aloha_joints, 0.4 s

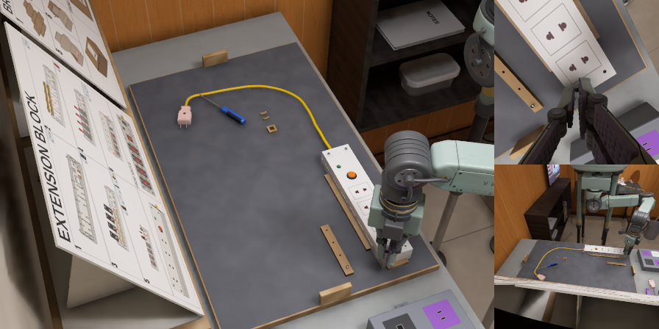R joints -97 97 80 118 80 96 100, 559 259 67, 0 0 -100, -85 52 0, 4. Torso joints 605. Base. Camera 972 861 1124, -17 -63 -76, -96 28 -2
[-1.699, 1.685, 1.399, 2.059, 1.388, 1.670, 1.743, 0.04, 0.605, 0.000, 0.000, 0.000]

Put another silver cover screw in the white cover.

[-1.693, 1.671, 1.393, 2.058, 1.398, 1.683, 1.958, 0.00, 0.605, 0.000, 0.000, 0.000]
